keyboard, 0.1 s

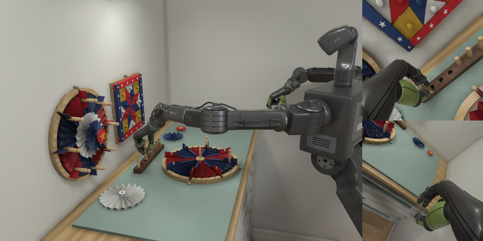R 485 505 1597, 0 100 1, -95 -1 30, 22, tips 15 28 124, 24 66 126, 6 65 125, -10 40 66, -21 39 60. L -172 565 1267, -1 100 0, 91 1 -41, 4, tips 15 -36 124, 24 -56 126, 6 -54 126, -10 -40 60, -21 -40 55. Base. Camera 1511, -1 32 95, 100 3 0

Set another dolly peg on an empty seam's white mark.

L> d23 r3 s8 e6 x4 thumb 0 -1 -1
